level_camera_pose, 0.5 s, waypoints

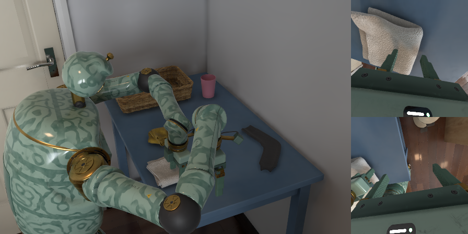R 64 749 871, 0 100 0, 40 0 -92, 110. L -35 865 1053, -6 99 11, 46 12 -88, 57. Base. Camera 1707, -2 52 85, 100 5 0
R516687468500600500540500408110 L491716513494599511546512412057 B500500500

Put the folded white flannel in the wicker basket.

L491724513494599511546512412057
